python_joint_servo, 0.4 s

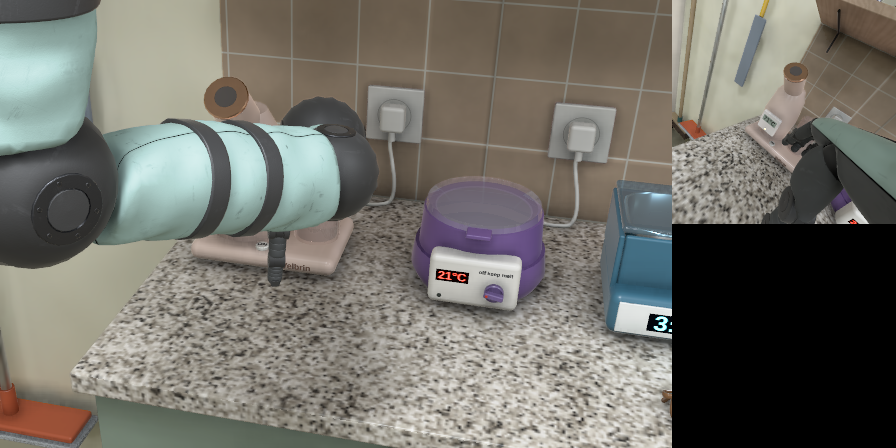R joints -27 -10 94 -53 -39 4, 196 324 129, -10 20 -97, 25 95 17, 96, tips 15 -12 123, 26 105 124, 5 106 125, -16 107 122, -40 102 103. Torso joints 591. Base. Camera 10 -493 594, 26 84 -47, 96 -29 2
arm.servo_j([-0.464, -0.178, 1.635, -0.927, -0.675, 0.073])
arm.gripper.move(0.096)
arm.move_thumb(0.015, -0.012, 0.123)
arm.move_index(0.026, 0.105, 0.124)
arm.move_middle(0.005, 0.106, 0.125)
arm.move_ring(-0.016, 0.107, 0.122)
arm.move_little(-0.040, 0.102, 0.103)
torso.move(0.591)
base.move(0.000, 0.000, 0.000)

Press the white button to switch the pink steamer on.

finish()
